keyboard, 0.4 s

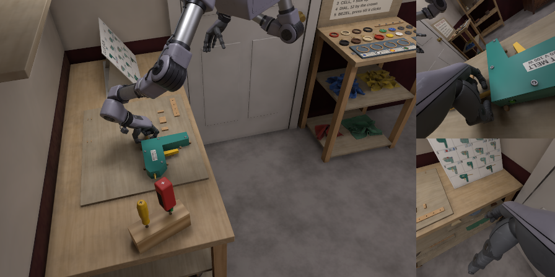R 2 796 1522, 3 82 -57, -76 39 52, 96, tips 15 -12 123, 26 105 124, 5 106 125, -16 106 122, -40 102 103. L -297 962 1034, 0 100 -1, -85 -1 -53, 14, tips 15 -26 108, 23 -66 109, 5 -44 74, -11 -40 66, -27 -38 59. Base. Camera 1846, -2 68 73, 100 4 0

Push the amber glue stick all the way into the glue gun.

L> r13
